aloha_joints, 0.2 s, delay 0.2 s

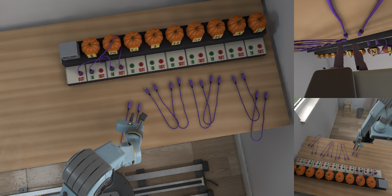R joints 40 40 -12 133 129 53 1, 433 -332 49, 69 -28 -67, 38 93 1, 22. Torso joints 530. Base. Camera 330 -346 1200, 15 -3 -99, -17 -99 0
[0.689, 0.694, -0.211, 2.323, 2.259, 0.928, 0.017, 0.30, 0.530, 0.000, 0.000, 0.000]

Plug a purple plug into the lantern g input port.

[0.672, 0.767, -0.200, 2.235, 2.276, 0.902, 0.051, 0.30, 0.530, 0.000, 0.000, 0.000]
